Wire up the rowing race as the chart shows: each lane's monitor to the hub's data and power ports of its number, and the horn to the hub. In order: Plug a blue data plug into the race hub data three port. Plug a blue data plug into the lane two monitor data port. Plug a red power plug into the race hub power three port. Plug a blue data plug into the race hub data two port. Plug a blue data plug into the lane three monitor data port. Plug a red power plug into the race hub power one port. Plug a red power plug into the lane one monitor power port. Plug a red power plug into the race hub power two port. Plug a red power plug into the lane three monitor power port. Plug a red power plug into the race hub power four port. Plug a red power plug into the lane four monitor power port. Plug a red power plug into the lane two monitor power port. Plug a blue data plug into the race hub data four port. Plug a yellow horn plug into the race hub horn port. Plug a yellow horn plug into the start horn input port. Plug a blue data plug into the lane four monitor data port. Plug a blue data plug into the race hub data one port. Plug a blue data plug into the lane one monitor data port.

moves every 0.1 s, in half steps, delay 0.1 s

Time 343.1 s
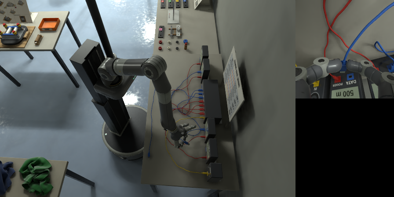C558 R535855371542589484547493588007t500482659i530626655m500513661r470626655e489702415

R530500479500464500500
R527500474500464500500
R526504470500466500500
R528514471500468500500
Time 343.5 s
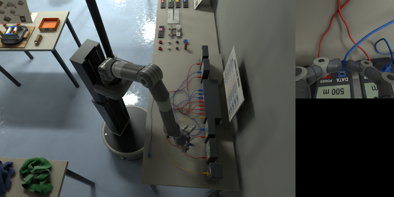C558 R542856365544590496521494598007t500482659i530626655m500513661r470626655e485706405

R529524473500472500500
R530530479499482498500
R526530485499490498500
R514518493
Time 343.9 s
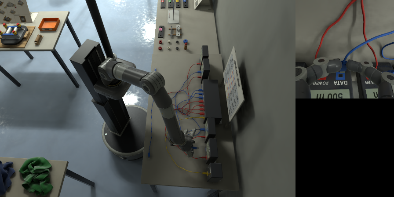C558 R548862360545589503506494600007t500482659i530626655m500513661r470626655e488717402

hold
hold
hold
R518500496500498500500
